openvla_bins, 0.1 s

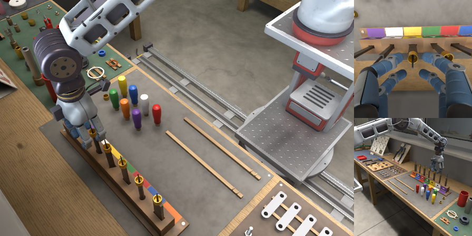R -225 42 780, -1 63 78, 69 57 -45, 33, tips 18 -24 147, 18 24 146, -18 19 146, -18 -21 147. Camera 786, 0 -63 -78

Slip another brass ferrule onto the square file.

128 127 126 128 128 128 59 128 128 128 128 128 128 128 128 128 128 128 128
